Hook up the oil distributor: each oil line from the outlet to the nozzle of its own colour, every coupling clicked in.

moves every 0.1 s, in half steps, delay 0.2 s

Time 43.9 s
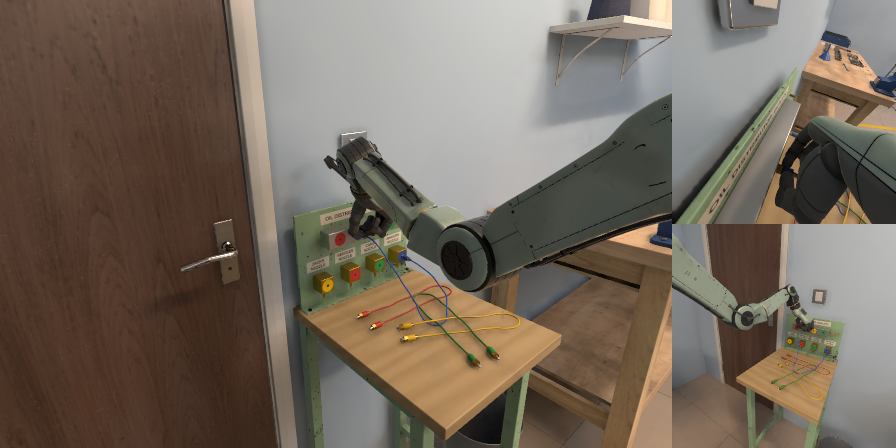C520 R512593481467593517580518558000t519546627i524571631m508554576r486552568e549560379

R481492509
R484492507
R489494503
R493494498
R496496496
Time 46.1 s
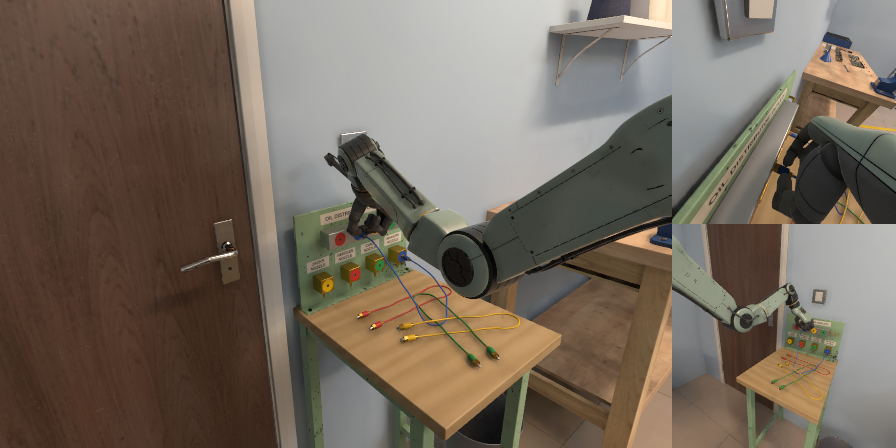C520 R512590479467593517579517560006t521540628i524577631m508553578r487551569e550562378

R481508422503458500500t501498501m500500506r500498505
R475536424504448499500m500499505r500498505
R479564437506442500500i500499500m500500503
R490582455504442502500
R502592473504444502500
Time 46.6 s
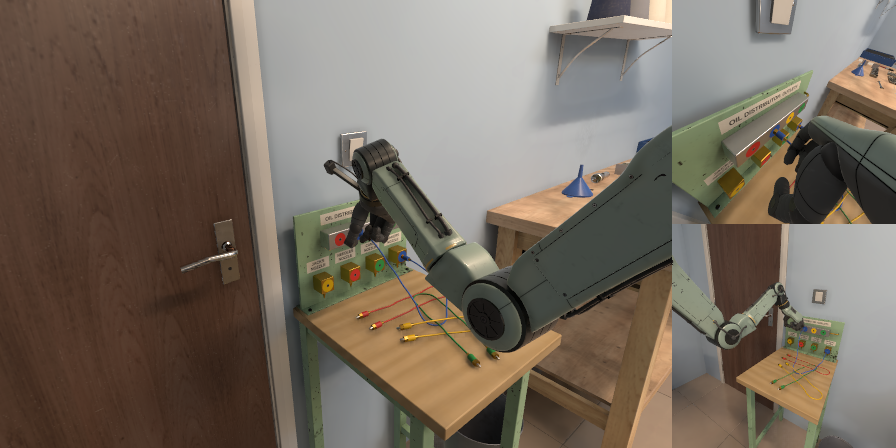C520 R508592460463592508552514584012t522535629i524579630m508552588r487548579e556575364

R510594487504450502500
R518590502504458502500m500500501
R524582513504466502500
R528572520504474502500
R531564523503480503500
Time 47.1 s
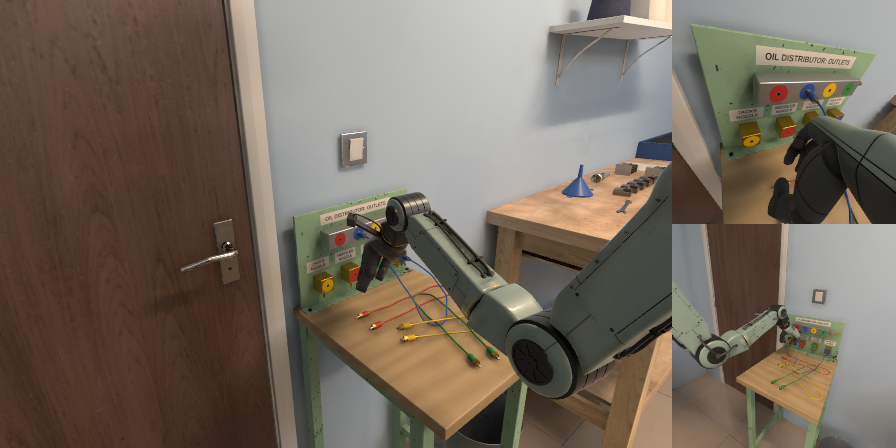C520 R510616455462592493508510599012t523534629i524578630m508553589r487548579e568584353

R526550522501486501500
R519536517503490500500
R511520509
R506506503
hold
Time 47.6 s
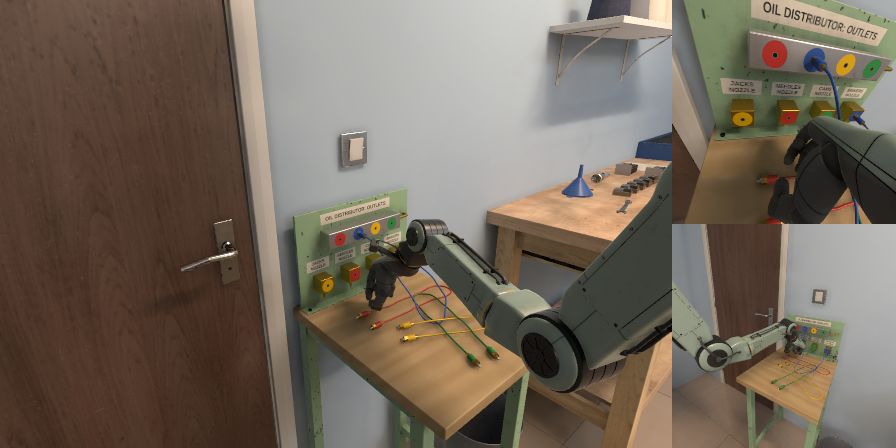C520 R516630459463592489492508599012t523534629i524578630m508553590r487548579e572584355

hold
hold
R490510498
R480522497497502500500r500500501
R482528498
R486526500
